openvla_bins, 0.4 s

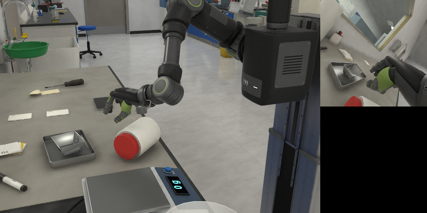R -144 23 1026, -44 72 53, -69 -65 31, 24, tips 16 30 113, 26 70 114, 7 71 114, -12 47 63, -26 44 58. Camera 533, -1 -94 -35

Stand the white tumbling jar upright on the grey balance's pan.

187 130 130 141 114 120 73 128 128 128 128 128 128 128 128 128 128 128 128 128 128 128
